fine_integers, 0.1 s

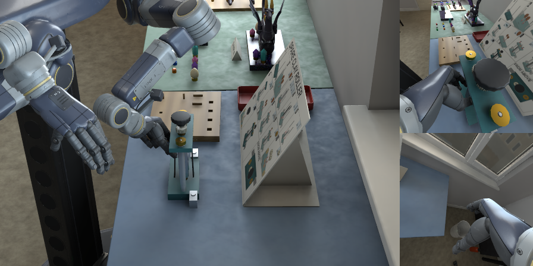R 362 -471 386, 0 0 -100, 100 0 0, 96, tips 15 -12 123, 21 106 124, 4 106 125, -13 107 122, -28 104 102. L 313 -50 103, 57 14 -81, 44 -89 15, 15, tips 15 -26 124, 15 -68 125, 7 -44 74, -10 -40 66, -21 -39 60. Base. Camera 1014 -1256 1100, -38 73 -56, 90 44 -3
36154,-47108,38618,-22196,-22193,-2,9600,1495,-1202,12307,2111,10564,12424,395,10632,12533,-1254,10667,12163,-2814,10435,10223,31257,-5045,10344,28858,7487,9635,1512,1517,-2555,12416,1520,-6779,12510,651,-4356,7437,-975,-4035,6597,-2123,-3894,5976,0,0,0

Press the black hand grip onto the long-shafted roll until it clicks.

36160,-47101,38618,-22192,-22188,-2,9600,1492,-1200,12307,2112,10562,12425,393,10631,12533,-1256,10666,12164,-2815,10434,10224,31249,-5042,10340,28859,7489,9630,822,1518,-3055,12416,1520,-6379,12510,570,-4365,7418,-976,-4034,6602,-2098,-3898,5987,-4,-7,1
